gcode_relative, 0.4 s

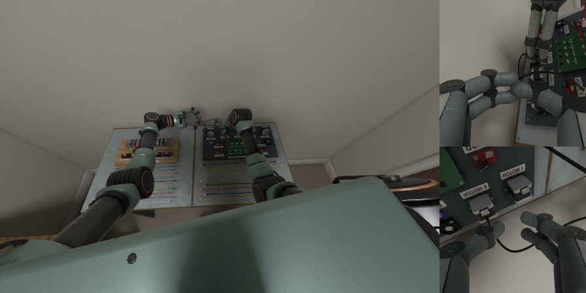R 632 -140 148, 50 24 -83, 26 87 41, 19, tips 0 -19 145, 12 17 146, -12 18 147. L 658 -28 219, 24 -91 -35, -82 0 -57, 0, tips 0 6 129, 12 -3 130, -12 -2 130. Base. Camera 121 -15 812, 50 -11 -86, -22 -98 0

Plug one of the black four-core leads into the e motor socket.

T1 G91 G1 X-1.2 Y-9.2 Z8.4 A0.3 B1.3 C11.3 S19.0
T2 G91 G1 X1.6 Y-11.0 Z6.8 A-1.4 B11.0 C3.9 S0.0
